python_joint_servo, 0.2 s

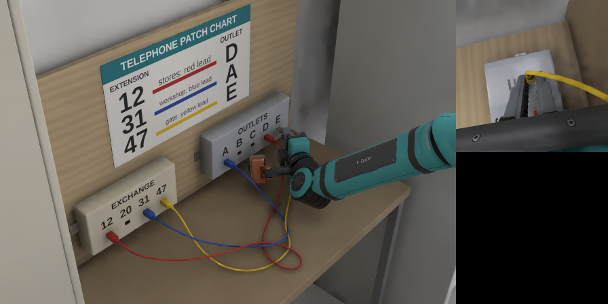R joints -14 7 126 -131 55 56, 798 49 85, 92 -40 0, 0 0 -100, 12. Camera -180 904 955, 67 -46 -58, -57 -82 0
arm.servo_j([-0.252, 0.114, 2.200, -2.291, 0.952, 0.986])
arm.gripper.move(0.012)

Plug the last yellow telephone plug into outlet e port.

arm.servo_j([-0.252, 0.126, 2.185, -2.291, 0.949, 0.983])
arm.gripper.move(0.000)
